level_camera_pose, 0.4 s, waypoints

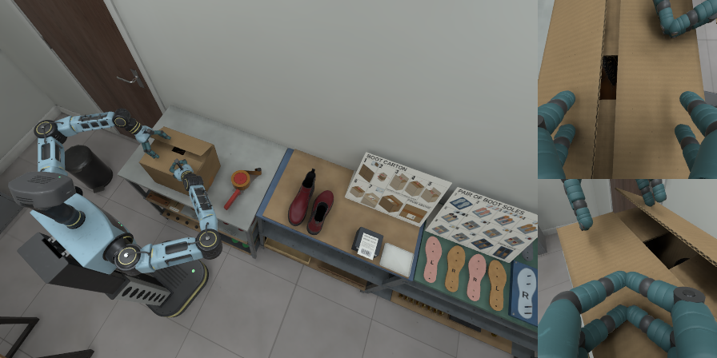R -457 1220 686, -55 50 67, 77 0 64, 0, tips 19 -6 129, 19 5 128, -19 5 126, -19 -6 127. L -550 1195 785, 55 82 -17, -37 6 -93, 99, tips 19 57 131, 19 -57 131, -19 -62 130, -19 58 131. Base. Camera 1482, 0 89 45, 100 0 0
R386805421445550567577500564000t500500500i500500500m500500500r500500500 L362799446555582483463506407099t500500500i500500500m500500500r500500500 B500500500

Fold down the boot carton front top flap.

R386806421444550566577500564000t499499500i500501500m500503502r500498501 L361804444553582478462500407099i500499500m500516503
